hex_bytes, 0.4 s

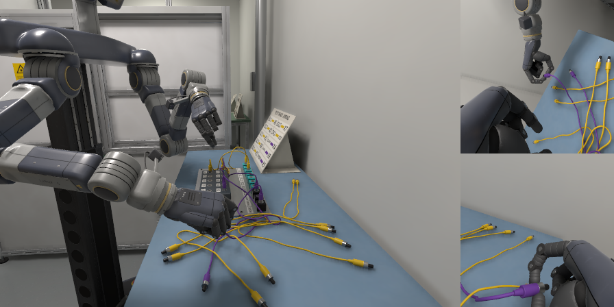R -24 295 472, 32 89 31, 95 -30 -12, 0, tips 15 37 105, 27 56 107, 6 45 63, -10 43 56, -22 42 51. L -56 165 736, 43 89 -13, 8 10 99, 12, tips 14 -28 125, 15 -66 126, 7 -44 75, -10 -40 66, -21 -39 60. Base. Camera 405, 0 26 96, 100 1 0

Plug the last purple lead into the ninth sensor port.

B3F88B8416C6CFD4C5FFF81680180E8027FC80480080080080080080080080080078C5FF8DEAFC4B9ABCDEF800800800800800800800800800800800800800800800800800800
